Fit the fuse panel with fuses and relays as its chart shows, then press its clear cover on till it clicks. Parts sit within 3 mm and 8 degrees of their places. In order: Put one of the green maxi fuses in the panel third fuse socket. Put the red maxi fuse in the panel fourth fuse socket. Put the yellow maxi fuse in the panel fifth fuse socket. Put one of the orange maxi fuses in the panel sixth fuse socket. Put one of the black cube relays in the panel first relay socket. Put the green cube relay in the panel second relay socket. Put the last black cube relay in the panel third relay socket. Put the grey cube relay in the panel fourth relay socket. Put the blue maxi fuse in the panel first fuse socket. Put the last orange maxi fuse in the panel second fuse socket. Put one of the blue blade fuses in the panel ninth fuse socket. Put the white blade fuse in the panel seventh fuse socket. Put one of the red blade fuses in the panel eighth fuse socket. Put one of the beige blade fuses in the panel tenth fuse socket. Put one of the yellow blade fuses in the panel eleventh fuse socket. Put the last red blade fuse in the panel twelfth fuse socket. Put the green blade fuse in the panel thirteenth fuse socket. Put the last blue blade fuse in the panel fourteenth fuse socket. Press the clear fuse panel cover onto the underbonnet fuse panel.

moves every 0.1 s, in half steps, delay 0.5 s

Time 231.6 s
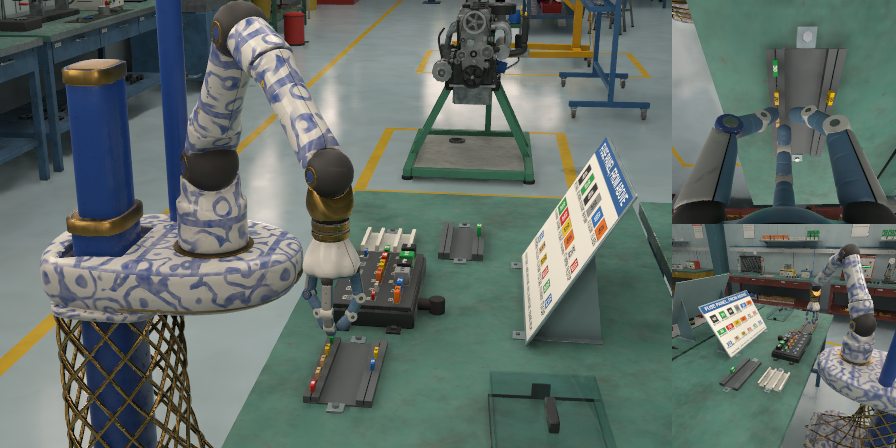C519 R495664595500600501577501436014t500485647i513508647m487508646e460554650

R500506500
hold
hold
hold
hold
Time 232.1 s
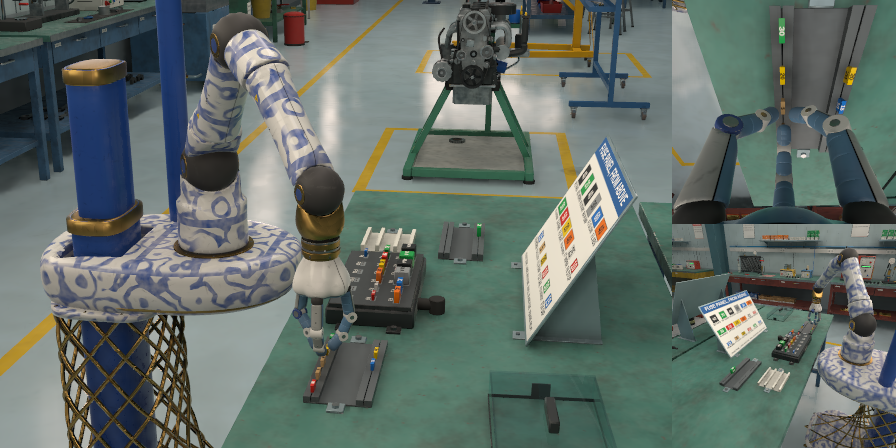C519 R493668590500600501577500436014t500485647i513508647m487508646e460557646

R500510500500498500500
R500520500500494500500
R500522500
R500518500
R500512502
R500506500t500502500i499499500m502499500
R498502498t500503499i496498499m503498499
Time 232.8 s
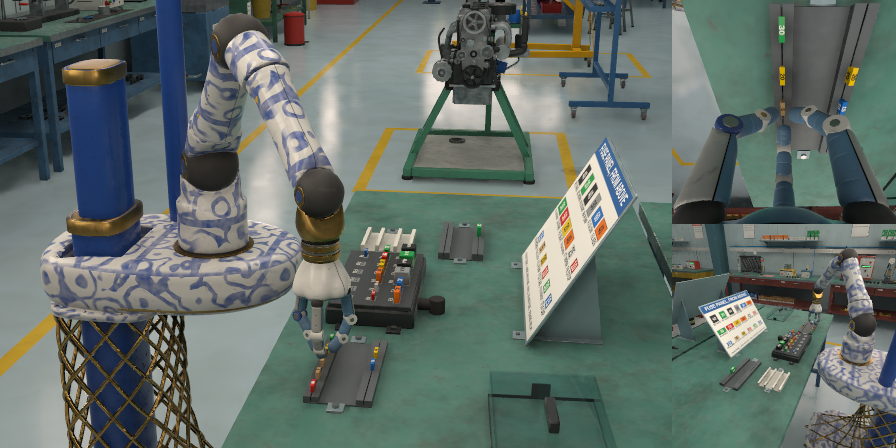C519 R493669590500600500577500437014t500485647i513508647m487508646e460558645

R499500496t500501500i499499500m501499500
hold
hold
Rt500502500i498499500m501499500
Rt500502499i498499499m502499499
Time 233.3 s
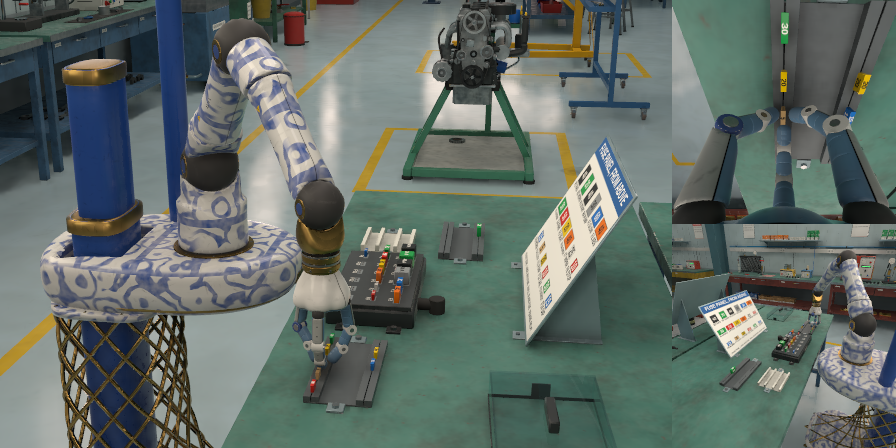C519 R493673590500600500578500438013t500486647i513507647m488507646e461559643

R500500500t500505498i493496497m506497497
Rt500502500i498499500m502499500
Rt500503499i497498498m503499499
Rt500506497i492495495m507496496
Rt500509495i488493492m511494493
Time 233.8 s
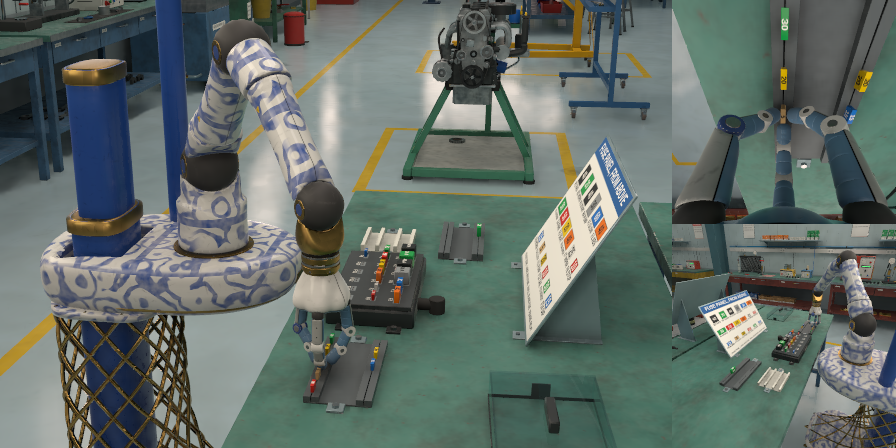C519 R493673589500600500578500438008t500488646i510506646m489506646e461559643

R500492500i489493493
R500484502
R501472513m509495495
R506464526
R511462552
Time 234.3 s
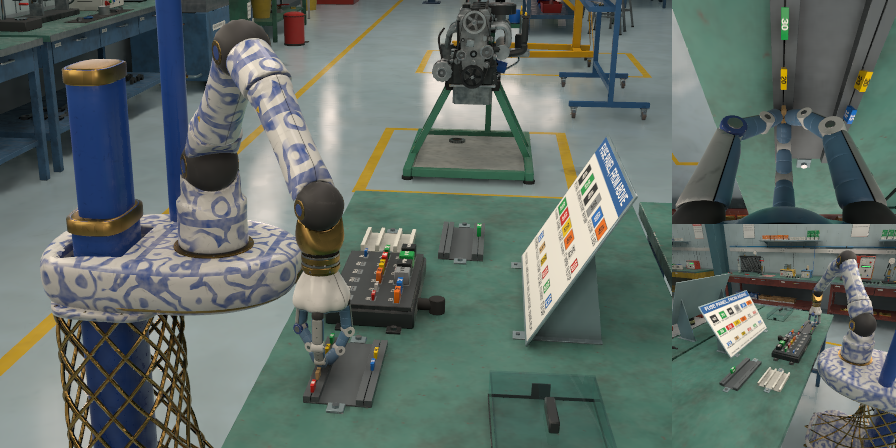C519 R493673589500600500578500438003t500490645i508505645m492505644e461559643

R514468575
R519476590
R519482597
R519486599502502500500
R521488599
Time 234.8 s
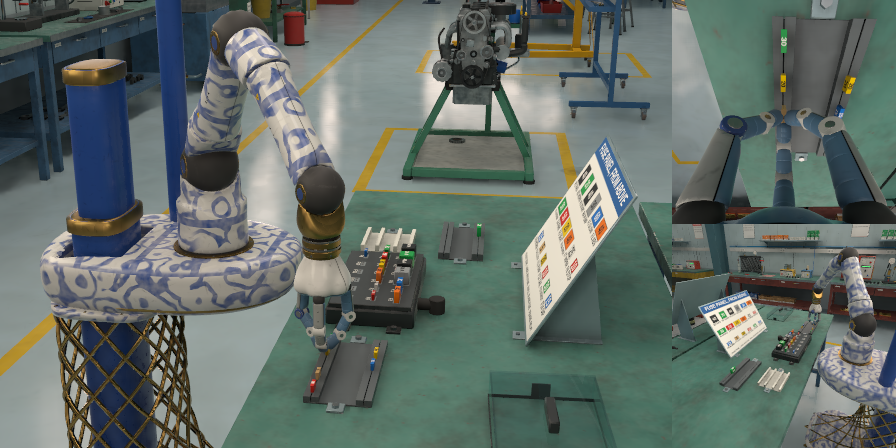C519 R494666595500600500578500438002t500490645i508505645m492504644e460554650

R520490601
R520492601
R520494601
R521494599502502500500
R520494601
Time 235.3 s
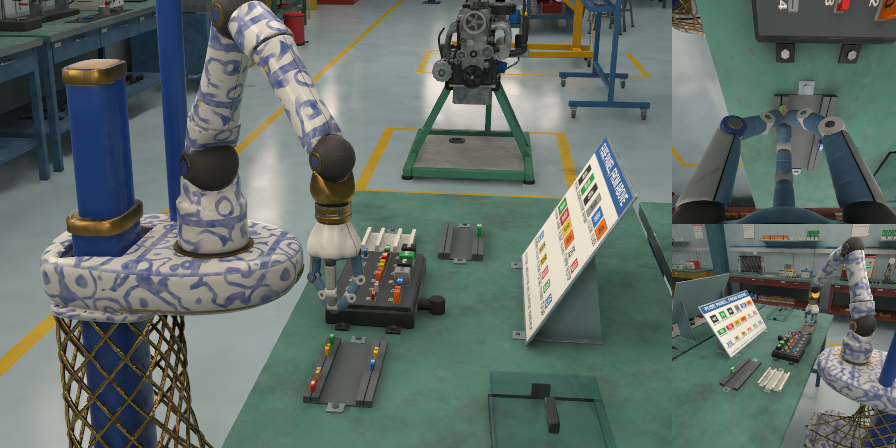C519 R499661620500600500578499437002t500490645i508505645m492504644e458545666

R520496601
R520496601
R520498601
R520498601
R519500597502502500500i491493494m508494495
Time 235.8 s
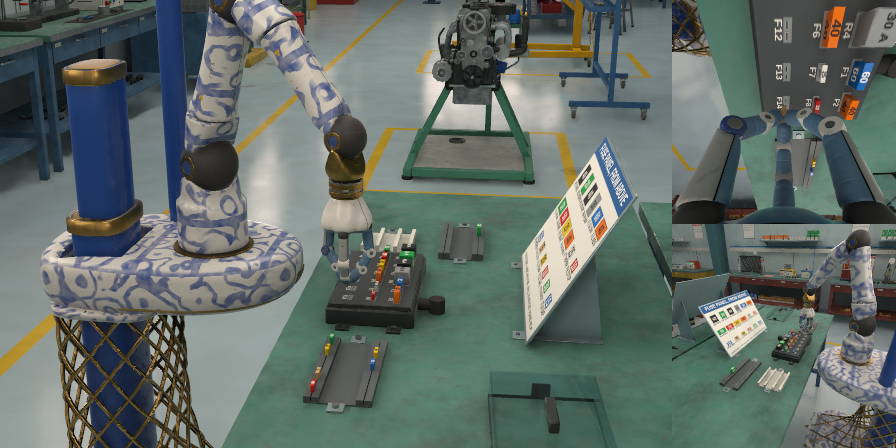C519 R504659647500600499577499436002t500490645i508505645m492504644e455540680

R516504584
R514506567
R511510543
R505514522
R502514509
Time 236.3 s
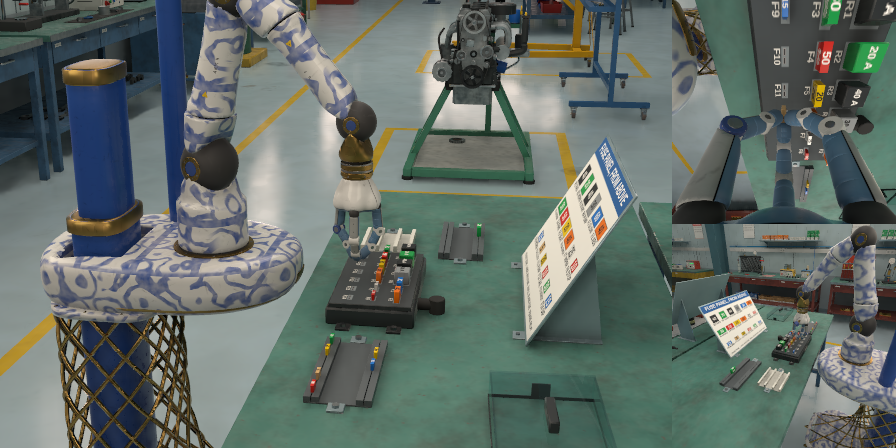C519 R509659674500600499577499436002t500490645i508505645m492504644e454539688

R502510502
hold
R500502498
hold
hold
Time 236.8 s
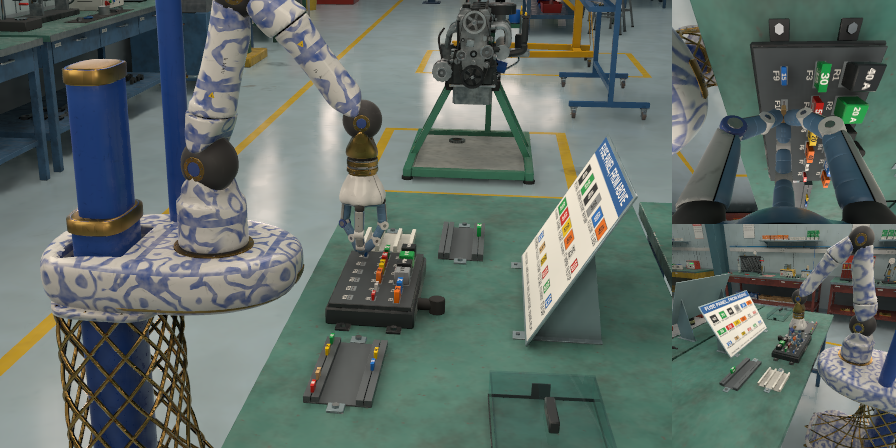C519 R511662684500600499576500435002t500490645i508504645m492504644e457539689

hold
R499506496
R499514494
R499514494
R499512494e507504485
R498510498
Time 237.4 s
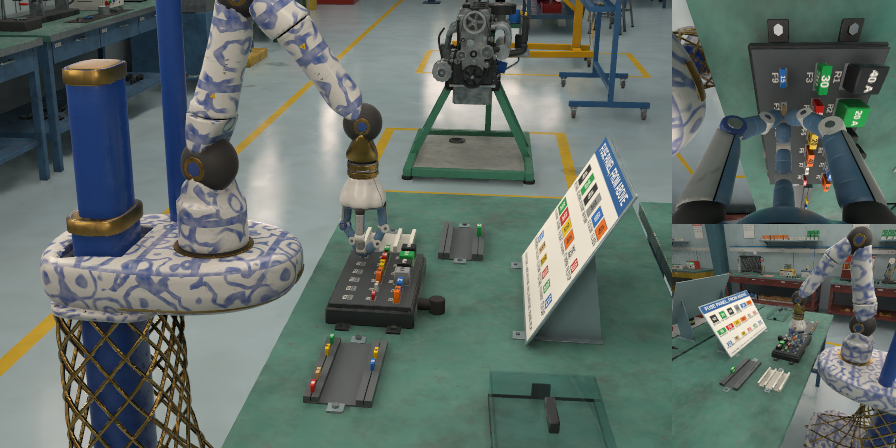C519 R511663684500600500576500436002t500490645i508504645m492504644e457540689

R500508500
R502506502
hold
hold
R500512502t500515492i484488489m516491489
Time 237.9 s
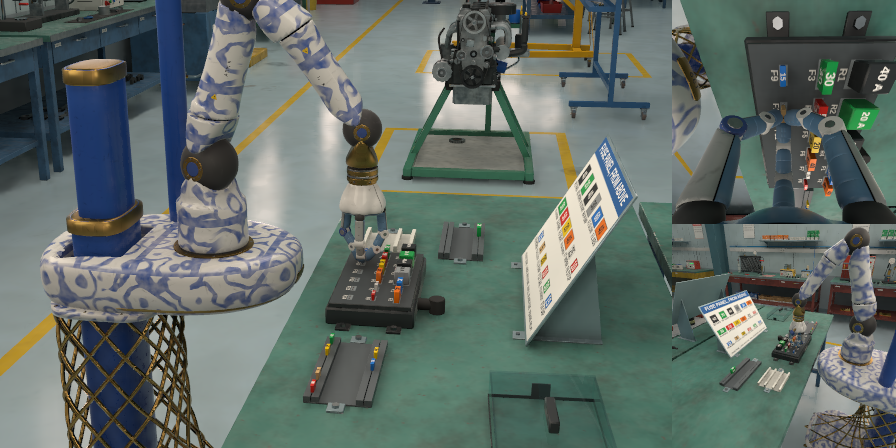C519 R511666683500600500576500436002t500490645i508504645m492504644e460540686

R501518506t500522485i475484479m525486479
R501522504t500522485i475483479m525485479
R501524504i474484478m525485479
R501520504t500520487
hold
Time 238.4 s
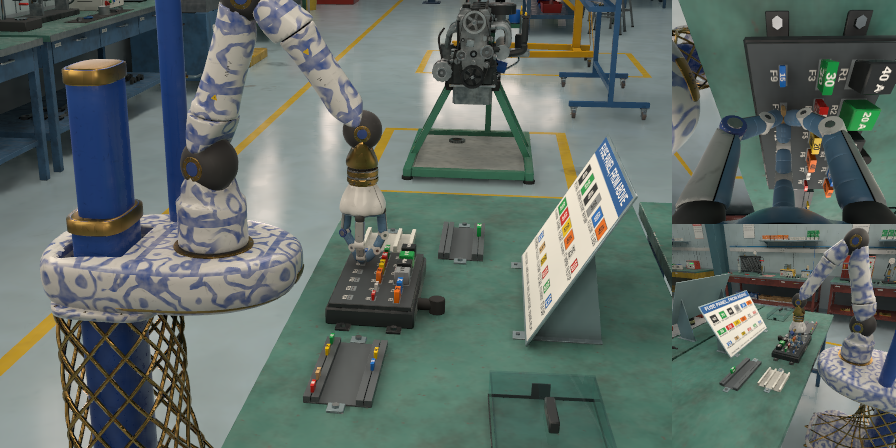C519 R511666683500600500576500436001t500491645i507504644m493504644e460541686

hold
R502508502t500510495i486491491m514492491
R502500502t500500499i499500500m501500500
R501498504t500499500i501500500m499500500
R502496502t500499499i501500499m499500499
R502486502t500499499i501500499m500500499
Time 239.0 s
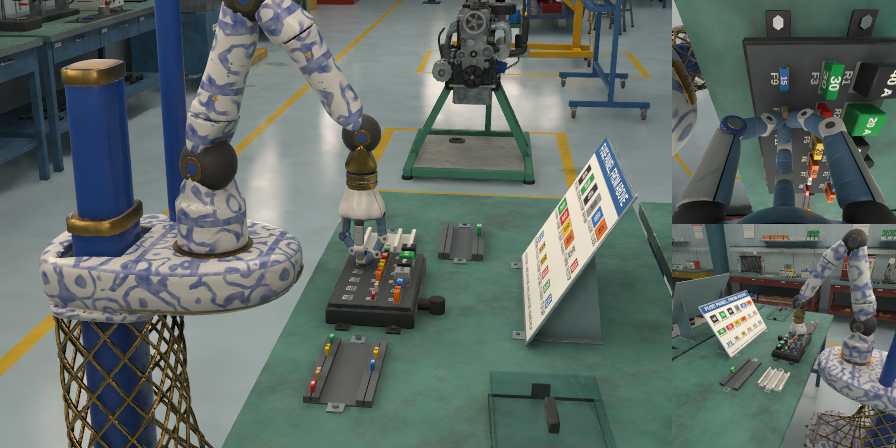C519 R511668683500600500577500436000t500493643i506506644m493505643e462541685

R500476498
R495470474
R489474446t500498501i503501501m498501501
R485482419t500496503i505501502m496502502
R481492400t500495504i505501503m496502503
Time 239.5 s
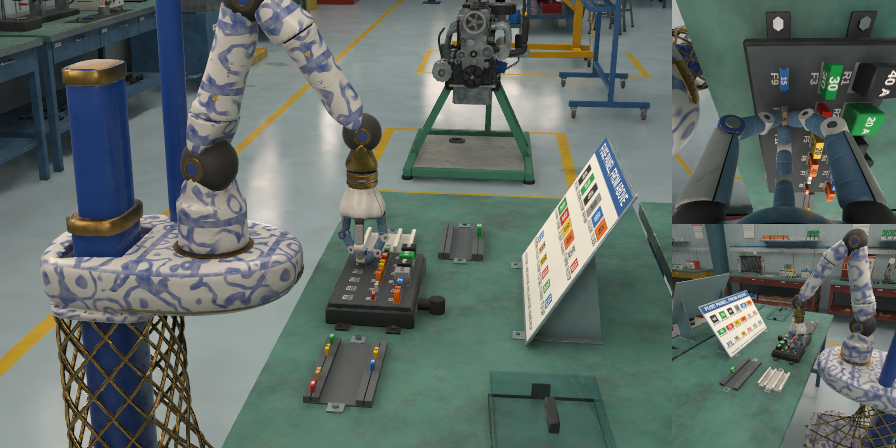C519 R511667683500600500577500436006t500489644i508507644m491506644e460541686

R479496393t500498501i500499500m501499500
R477498392t500499501i501500501m499500501
R477500390
R477502390m498501501
R477504390
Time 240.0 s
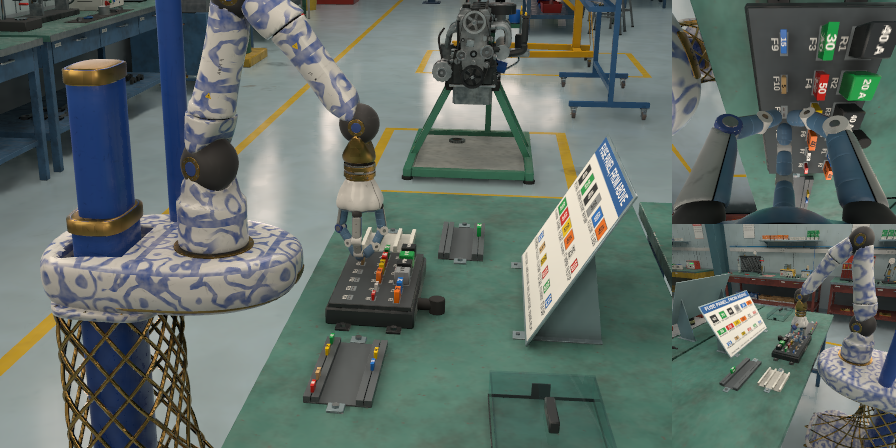C519 R509661671500600500577500436011t500487645i511507645m489507645e455539685

R477504392
R479506391
R479508393
R479510393
R478510397
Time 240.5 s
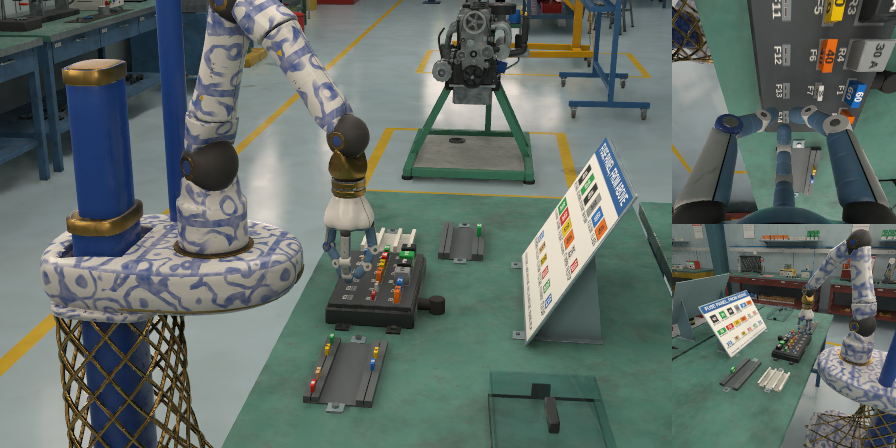C519 R503660642500600501576501436014t500485647i513508646m487508646e456542674

R483514412
R487518431e498524452
R493520457
R496520481
R499516494
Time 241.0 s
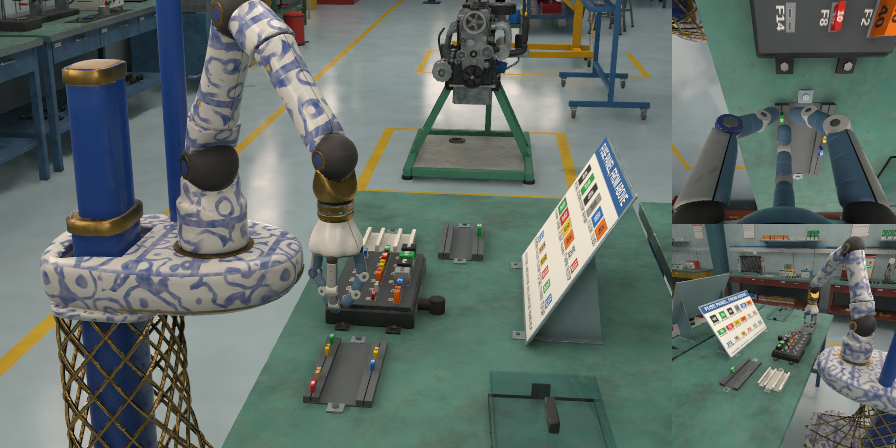C519 R497662613500600501576501436014t500485647i513508646m487508647e459548659

R500510500
R500506500
hold
hold
hold
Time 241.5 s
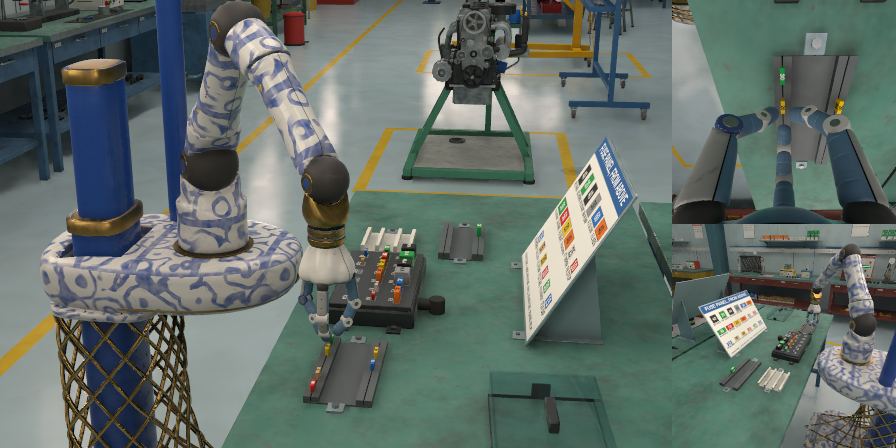C519 R495667600500600501577501436014t500485647i513508646m487508647e459553651

hold
R498510500500496500500
R498520500500494500500
R498522500500496500500
R500518500
R500512500
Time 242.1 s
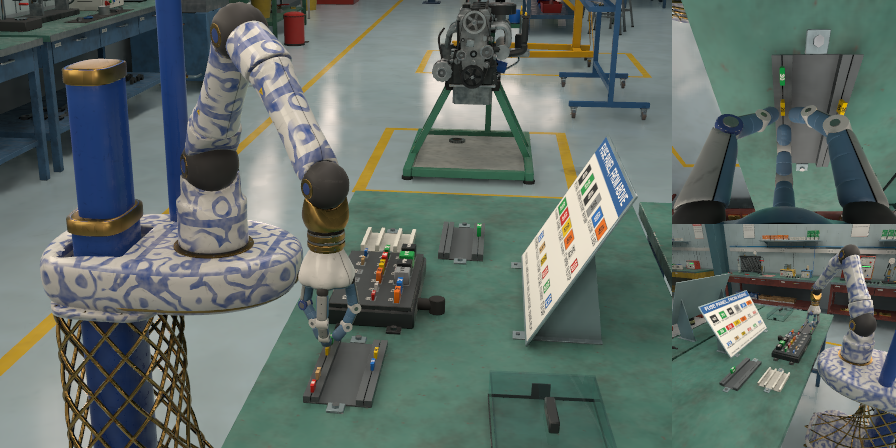C519 R495668600500600500576500436014t500485647i513508646m487508647e460553651

R500506500t500502500i499499500m501499500
R500502498t500504498i496498498m504497498
R498500498t500502500i499499500m501499500
Rt500501500m501500500
Rt500503499i496498498m504498498
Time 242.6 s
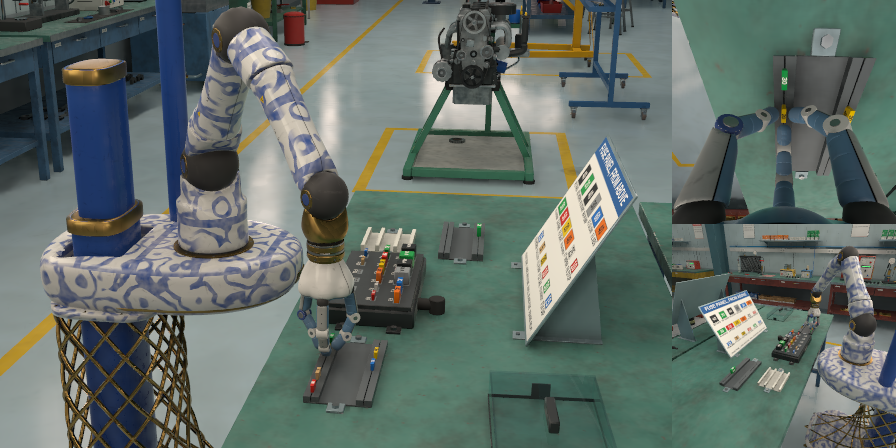C519 R495673600500600500578500438014t500485647i513508646m487508647e460555648

Rt500502500i499500500m501500500
Rt500501500i499500500m501499500
Rt500504498i495497498m505497498
Ri494496497m506496497
R500496498i496497497m504498497
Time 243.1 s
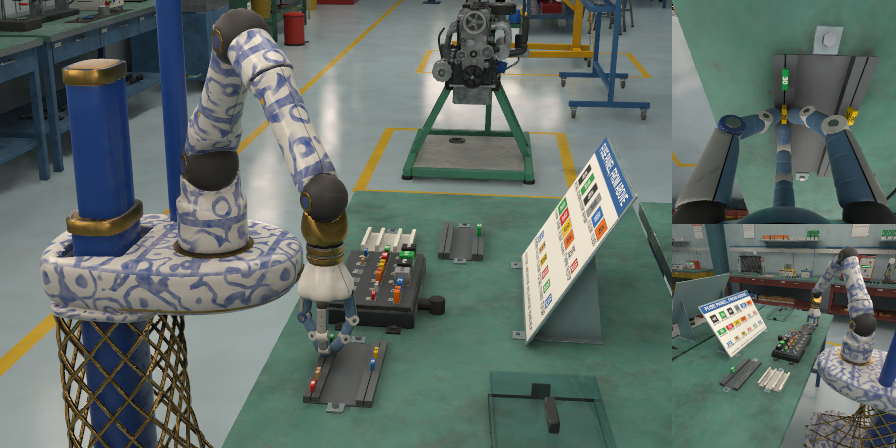C519 R494673600500600500578500438008t500488646i511506646m490506646e460555648

R500488498t500504498i495497497m505497497
R501478506t500505498i494496497m506497497
R504466517i494496497
R508460537t500505497i493496496
R513462562m506496496
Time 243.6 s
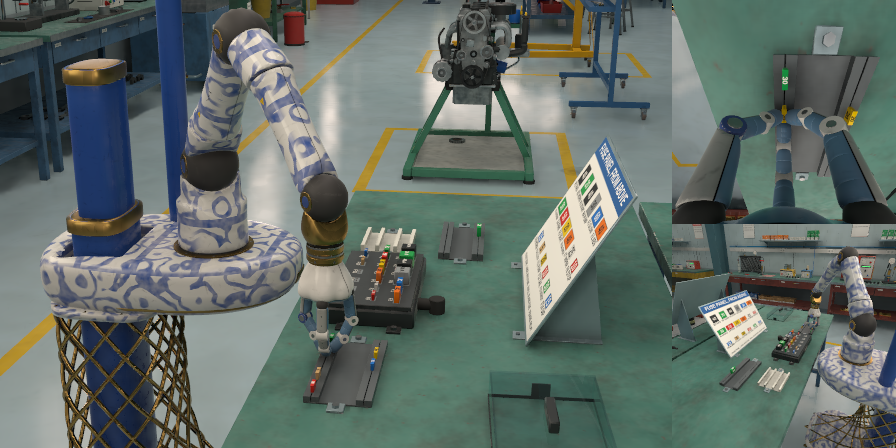C519 R494673600500600500578500438004t500490645i509505645m492505645e460555648

R518470584t500505497
R519478597t500506497i492495495m507495495
R520484601502502500500t500507496i491494494m508495495
R522488601t500508496m509495495
R522490601
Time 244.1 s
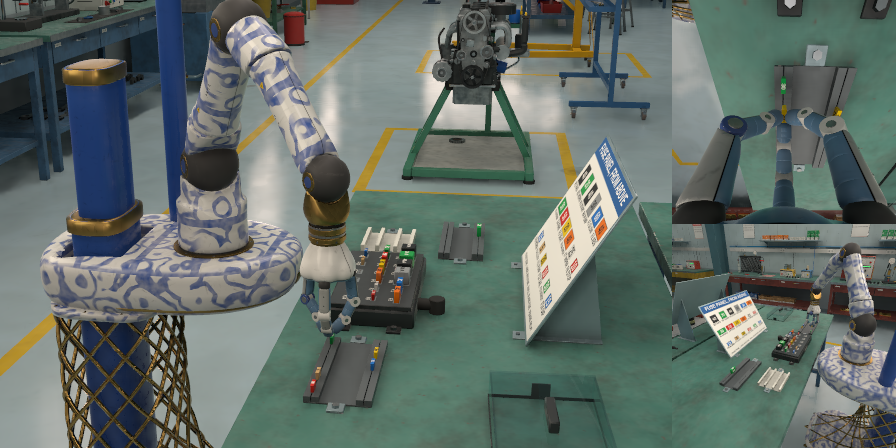C519 R496664607500600500578500438003t500490645i508505645m492505645e459549657

R520492601
R520492601502502500500
R522494601
R522496601
R522498601
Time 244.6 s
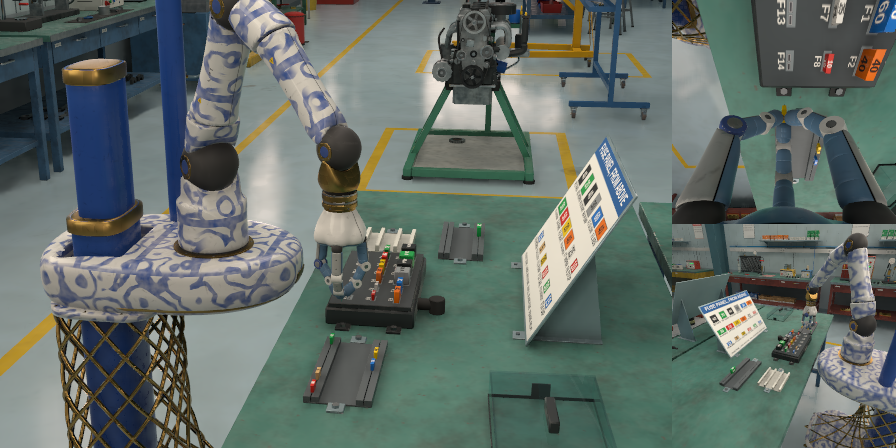C519 R501660634500600500578500437002t500490645i508505644m492504644e457542673

R520500593
R516504577502502498500
R513508554
R507514532
R503516515502500500500
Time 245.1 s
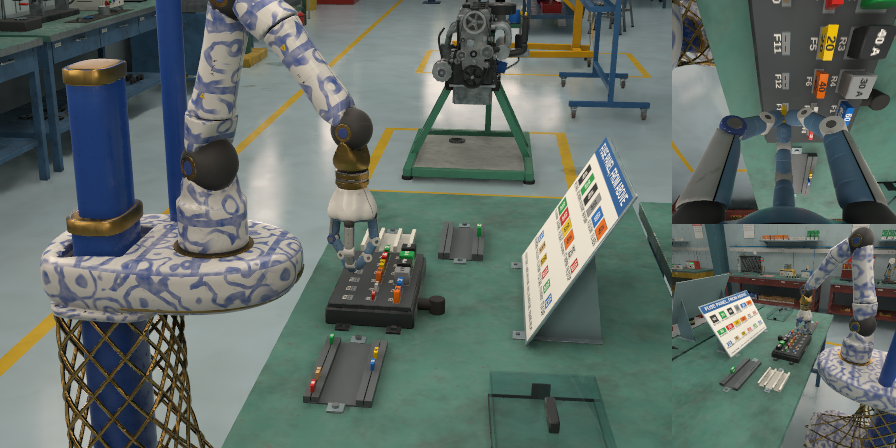C519 R507659661500600499577500436002t500490645i508505644m493504644e454539684

R501512504
R500506500
R500504498
hold
hold
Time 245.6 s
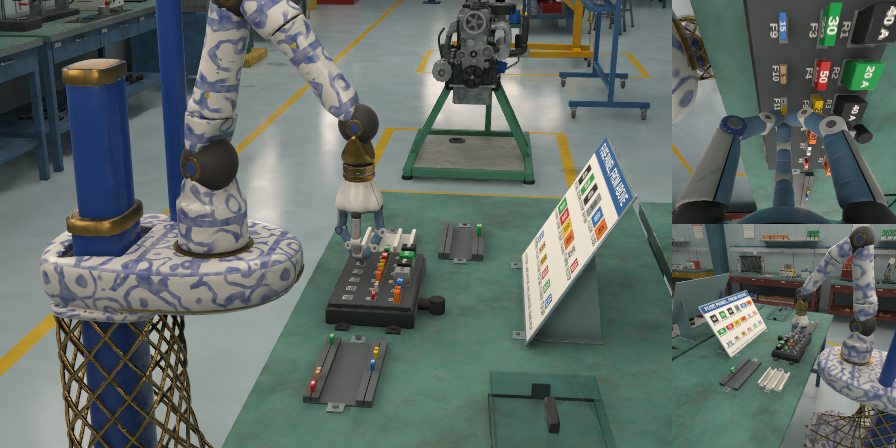C519 R509662673500600500576500436002t500490645i508505644m493504644e456539686

hold
hold
R498506498
R499512496
R499512494
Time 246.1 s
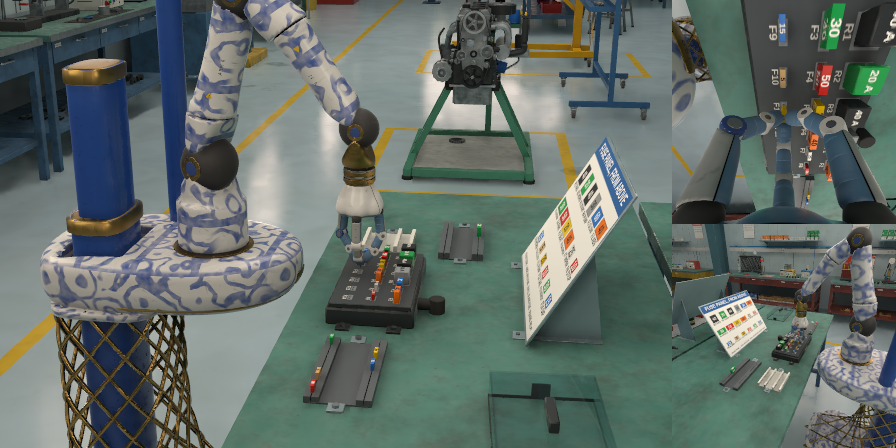C519 R510663673500600500576500436002t500490645i508505644m493504644e457540686

R499510494
R498510498
R500508502
R502506502
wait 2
R499510504t500509495i488492492m511493492
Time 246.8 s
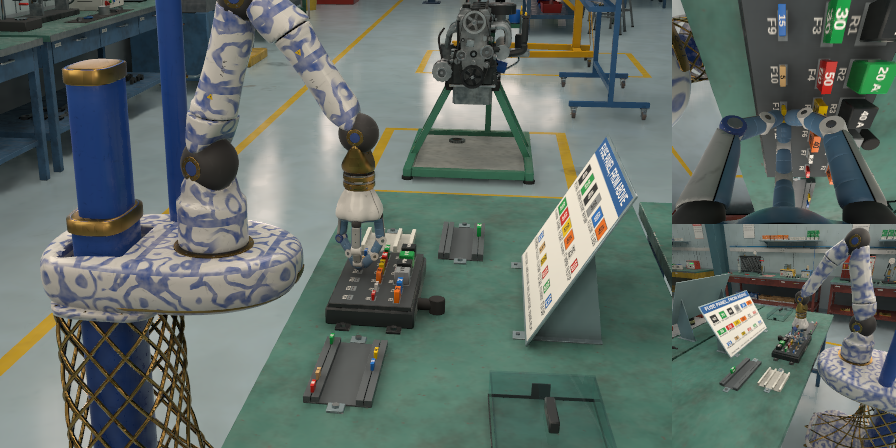C519 R509665672500600500577500436002t500491645i508505644m493504644e459540684

R501518506t500517490i479487484m520487484
R501522506t500521487i475484479m524485479
R499524504
R501520504t500520487i475484479m525486479
R501518504
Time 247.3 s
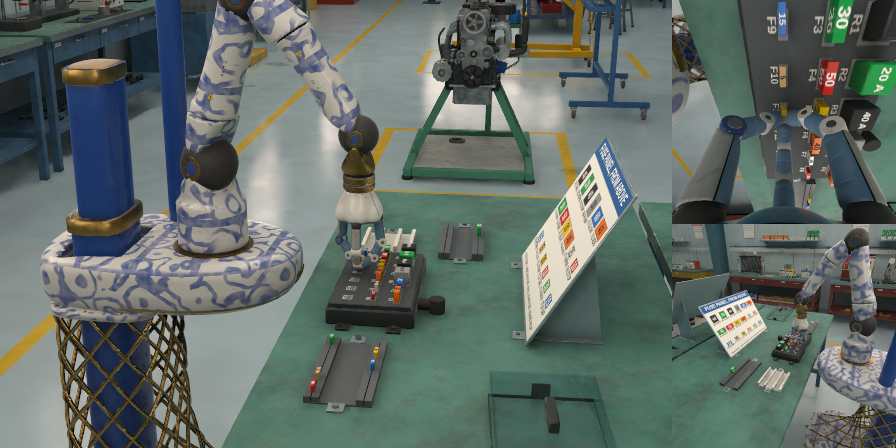C519 R509666672500600500577500436002t500491645i508505644m493504644e459540684

hold
hold
R501508504t500510494i487491491m514492491
R501500504t500500501i499500500m501500500
R501498504t500499500i501500500m499500500
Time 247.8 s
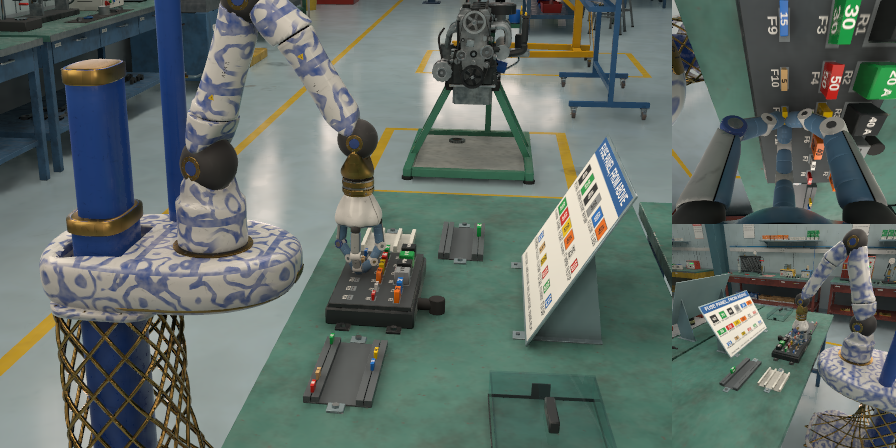C519 R509668673500600500577500436000t500493643i506506643m493505643e461541683

R502498502t500499500i501500500m499500500
R502488502t500499499i501500499m500500499
R500476498
R497468477
R491470451t500498500i502500501m499501500
R486480423t500495502i504501502m496502502
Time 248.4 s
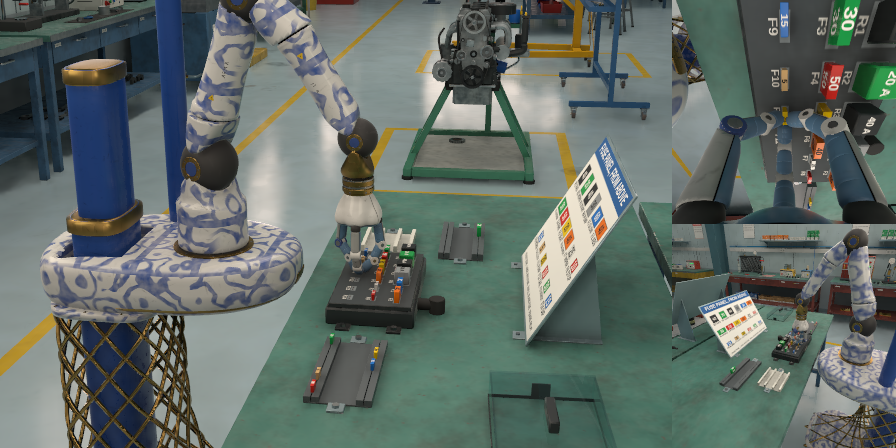C519 R509667673500600500577500436005t500491644i508507644m491506644e460541684

R481490403t500495503i505501503m496501503
R480496395t500498502i501499501m499499501
R478498395t500498502i502500502m498500502
R478500395t500503499i496497498m504497498e505512452
R479502393t500499501i501500501m499501501e504514448
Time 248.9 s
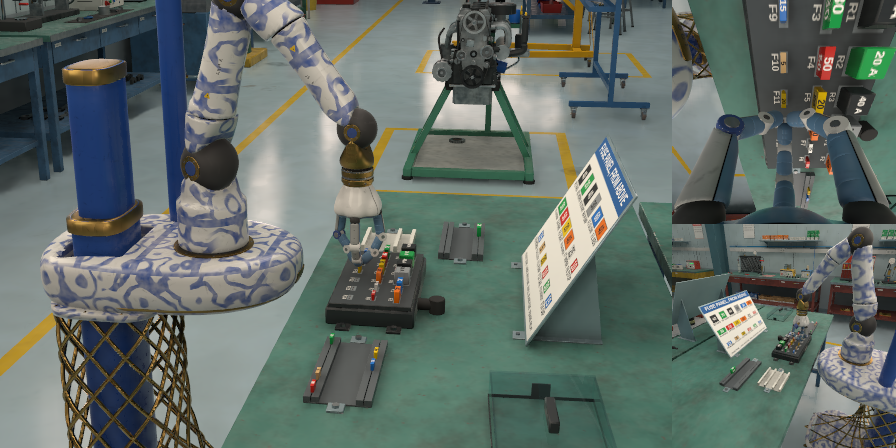C519 R508661666500600500577500436007t500489643i509507644m491507644e455539684

R479504393
R480506395t500498501
R478506395
R478506395
R480506395
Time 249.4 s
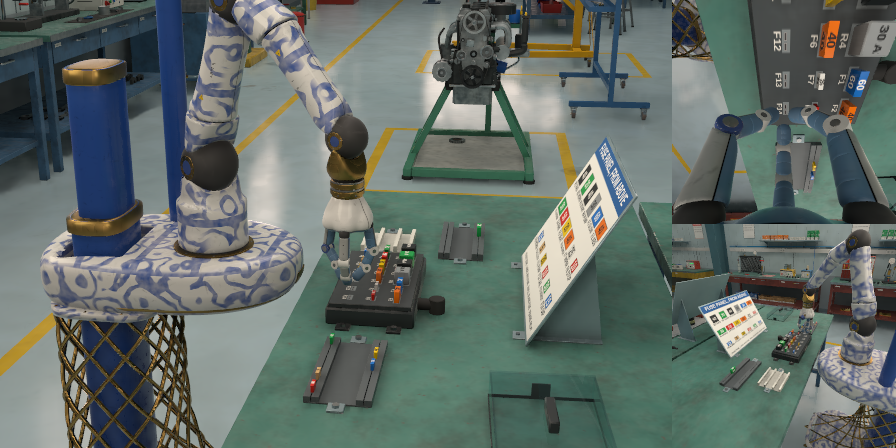C519 R503660638500600501576501436010t500486646i511506645m489506646e456542673

R480506397
R478506395
R480508395496500499500
R480510397
R481510401
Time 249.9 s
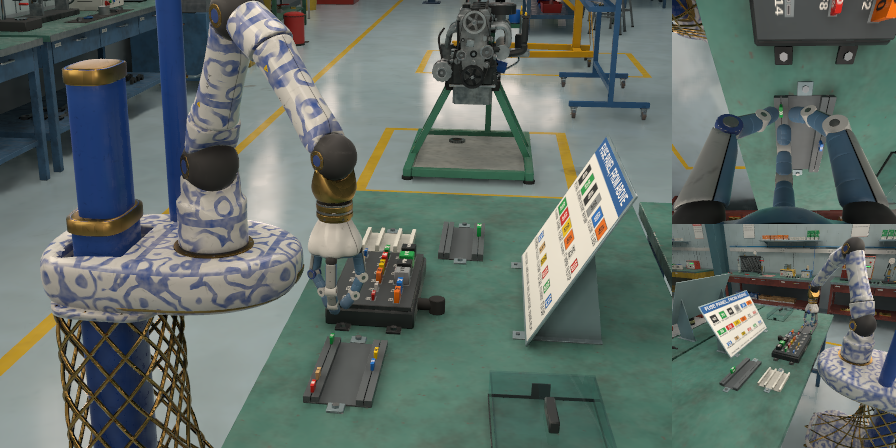C519 R497661610500600502577501436014t500484647i513507647m487508647e458549657

R484512415
R486514433
R493516459
R497516479
R500514492
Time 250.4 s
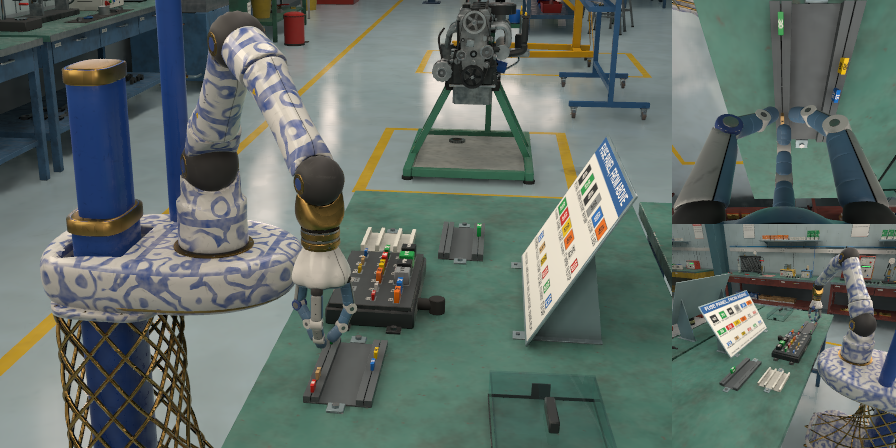C519 R492663582500600501577501436014t500484647i513507647m487508647e459560641

R501508496e495506495
R500504500e495502497
hold
hold
hold
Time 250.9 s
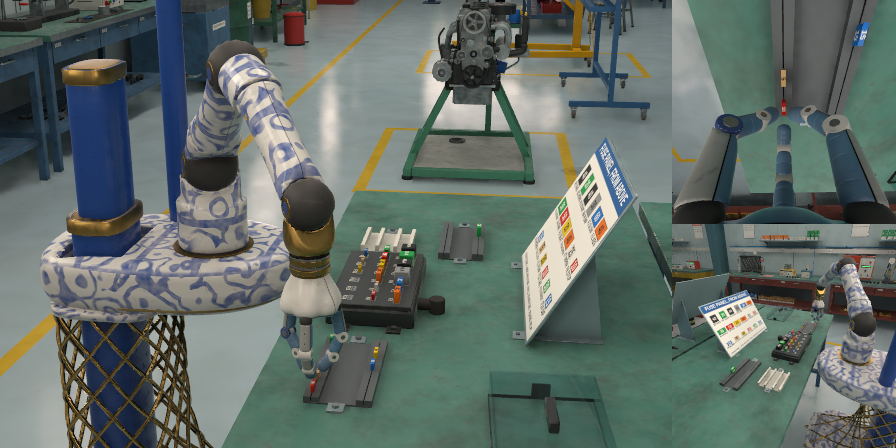C519 R489667569500600501577500436015t500484647i513507647m487508647e459567634

hold
R500510500
R500520500
R500522500
R502518500
R500512500
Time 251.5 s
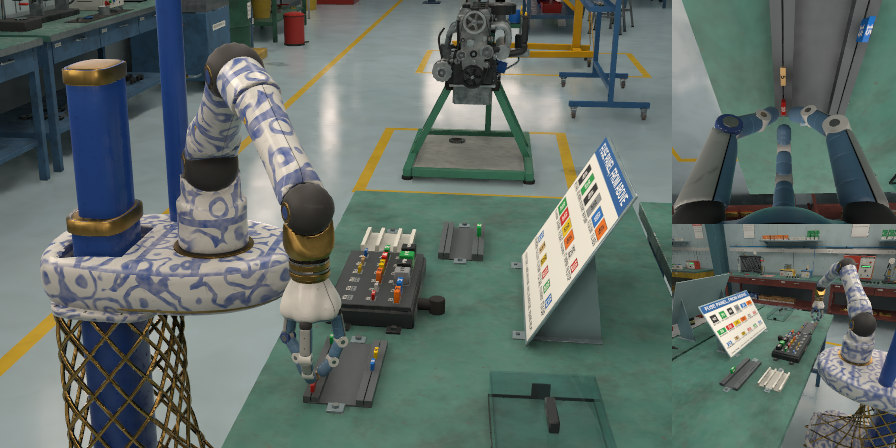C519 R489668569500600500577500436015t500484647i513507647m487508647e459567634

R500508500t500501500i499500500m501499500
Rt500504498i495498498m505497498
R498500498t500502500i499499500m501499500
Rt500503499i496498498m504498498
R500500498t500501501i500500501m501500501
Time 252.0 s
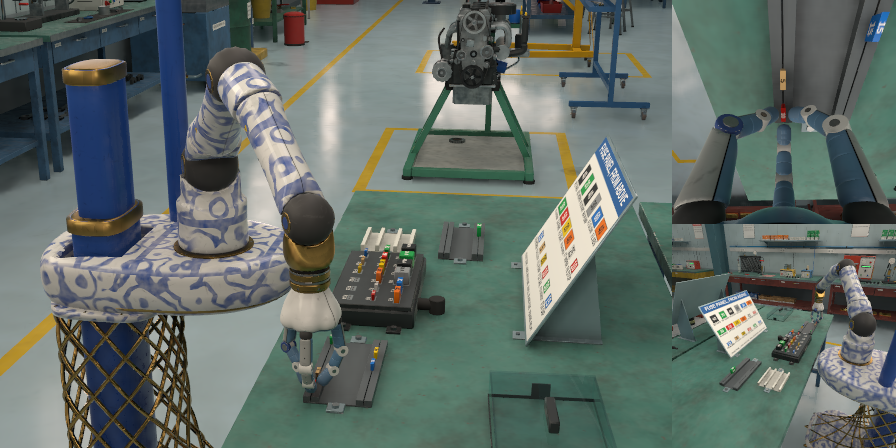C519 R490672569500600500577500436015t500484647i513507647m487508647e459569632

Rt500501500i499499500m502499500
R500500500t500505498i494496497m506496497
Rt500510495i488493493m512493493
Rt500507496i492495495m508495495
R500498500t500506497i493496496
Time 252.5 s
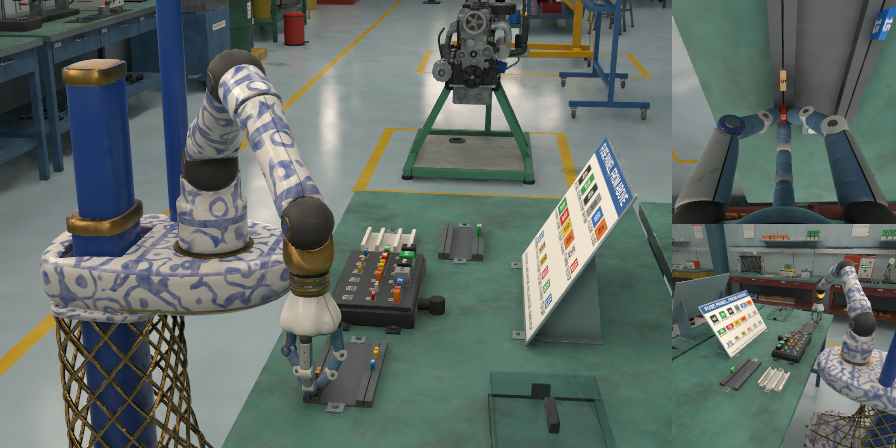C519 R489673569500600500577500436007t500488646i510506645m490506646e459570632

R500492500
R502484502i492496496m507496496
R503472513t500507497i492495496
R505464526m508496496
R509462551i492495495
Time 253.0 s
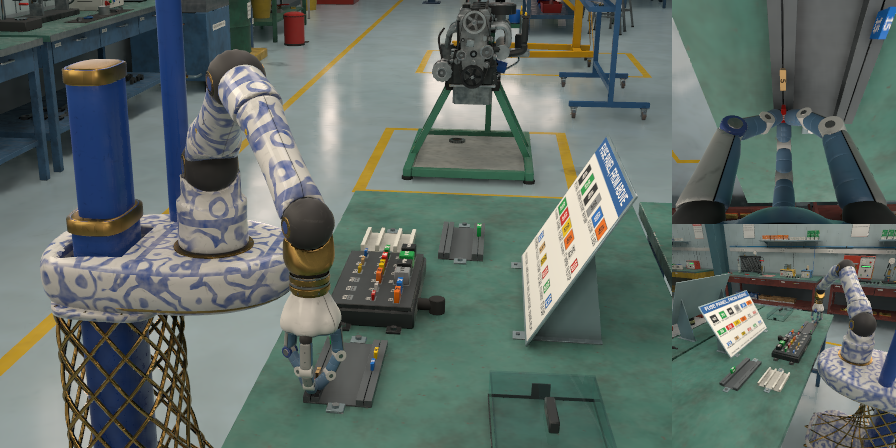C519 R489673569500600500577500436002t500490645i508505645m493504645e459570632

R516468573i491495495m508495495
R519476590t500508496i490494494m509495494
R519482597t500509495i489493493m510494493
R519486599
R521488599
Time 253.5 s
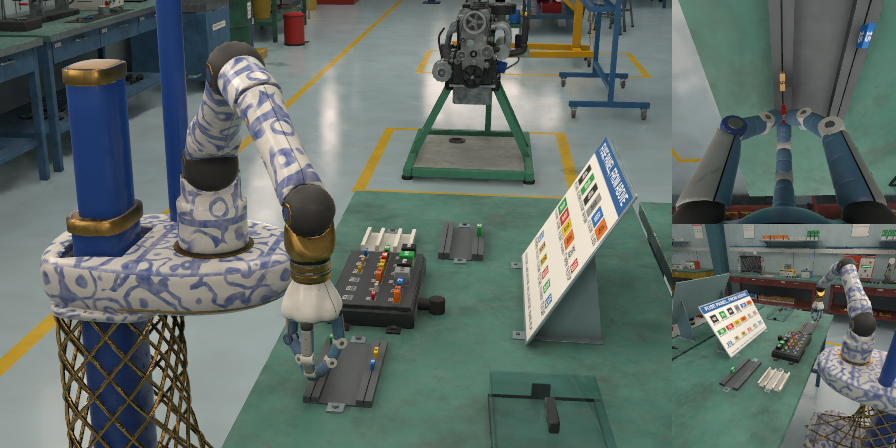C519 R490667572500600500576499436002t500490646i508505645m493504645e459563638

R521490599
R520492601
R519492600
R519494599
R521494599
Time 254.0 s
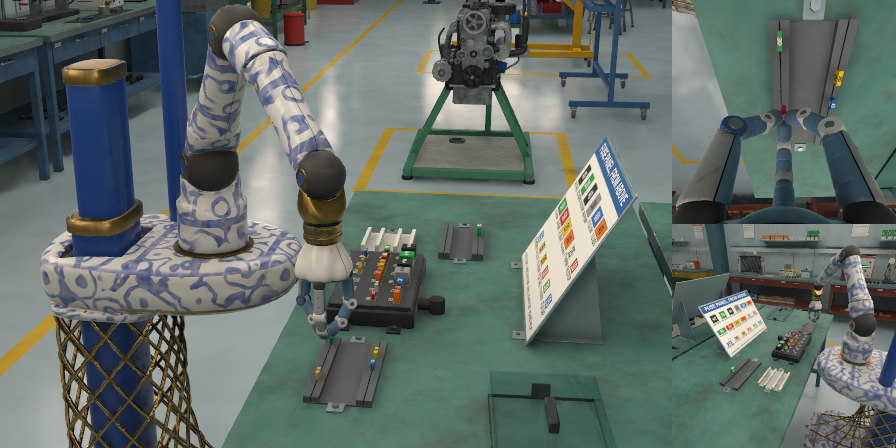C519 R495661597501600499576499436002t500490646i508505645m493504645e458551654

R521496599
R520496601
R520496601
R521498599
R519500597504500501500
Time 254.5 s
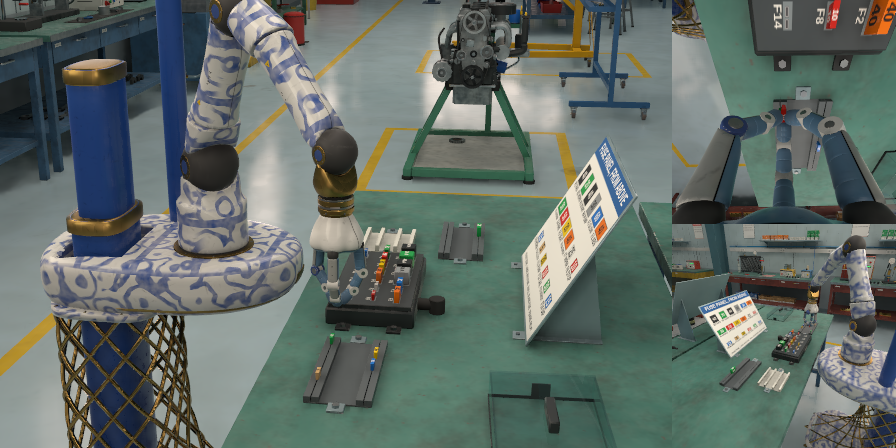C519 R500660624500600499577499436002t500490646i508505645m493504645e457543670

R517504582
R512506564
R509512541
R505514522
R502514509
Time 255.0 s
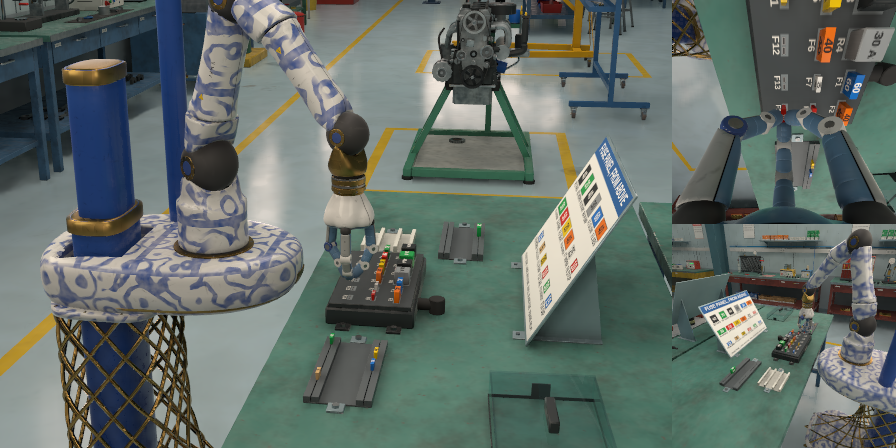C519 R505659650500600499576499436002t500490646i508505645m493504645e455540682

R500508502m509495495
R500504500
hold
hold
hold
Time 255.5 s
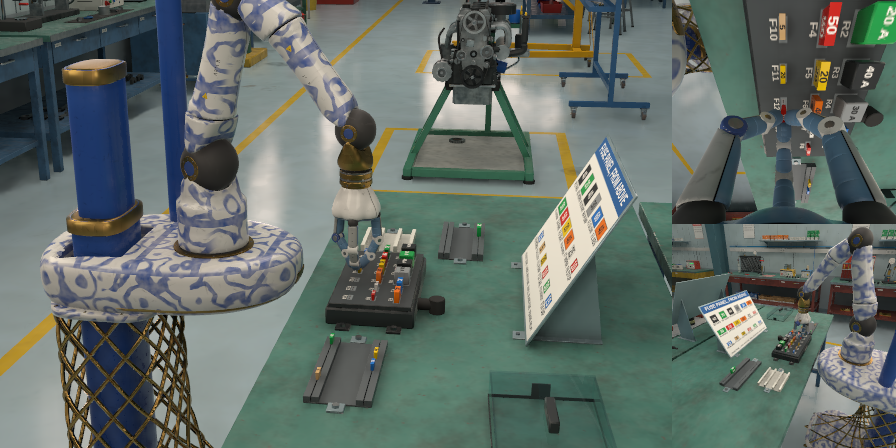C519 R508662663500600500577500436002t500490646i508505645m493504645e456540683

hold
R500506498
R499512496
R499514494
R499512494
R500510498
R500508500
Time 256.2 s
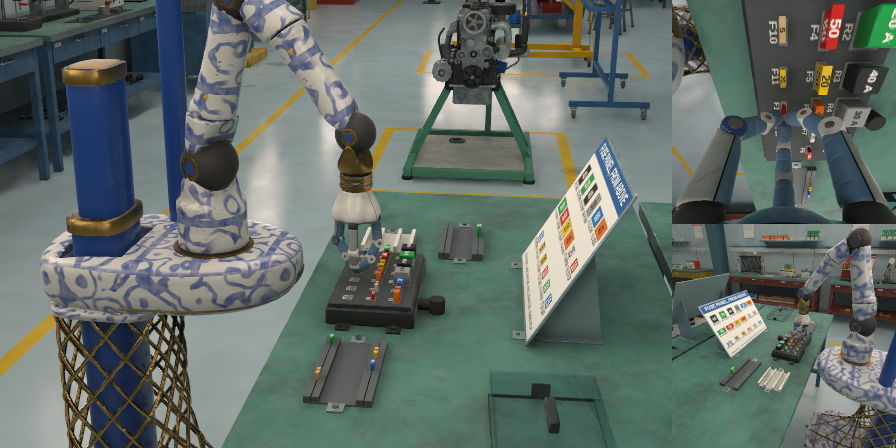C519 R508663663500600500577500436002t500490645i508505645m493504645e457540683

hold
Ri490492493
hold
hold
R499512504t500515492i482488487m517490488e505504489
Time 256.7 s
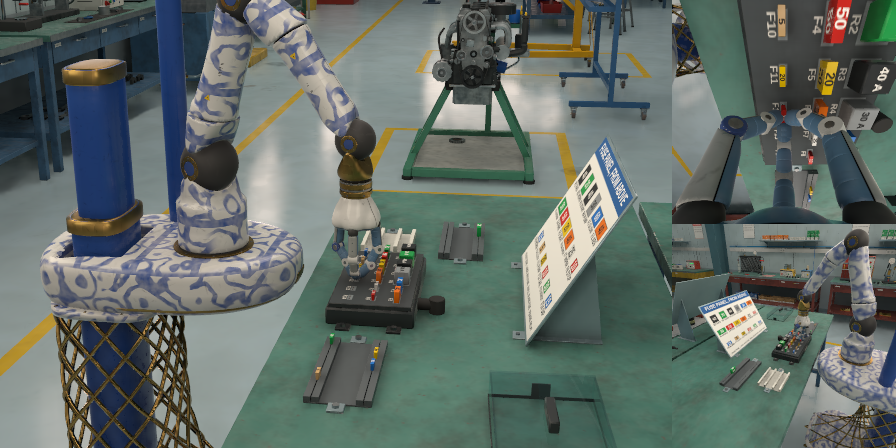C519 R508665662500600500577500436002t500491645i508505645m493504645e459541681

R499518506t500522486i474483477m526485479
R499522504t500522486i474482477m526485478
R499526504i474483478m527484477
R499524504i474483478
R501518504
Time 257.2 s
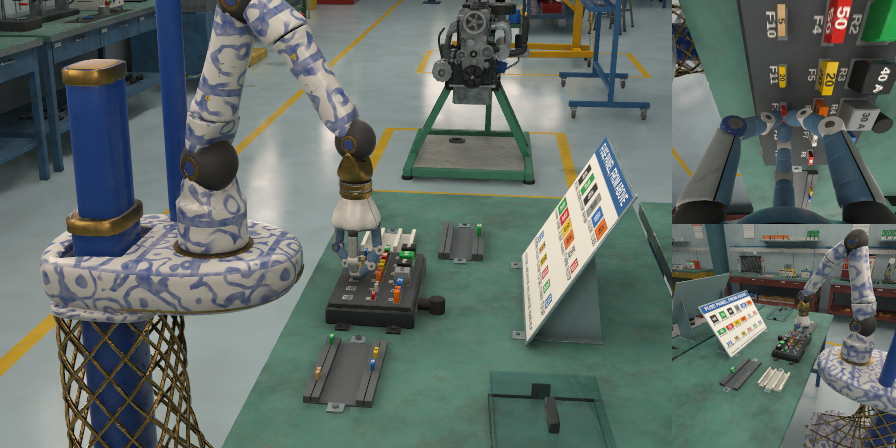C519 R508666662500600500577500436001t500491645i507505645m493504645e459541680

hold
hold
R501510504t500511494i486491490m514491490
R501502504t500499500i499500500m501500500
R501498504i501500500m499500500
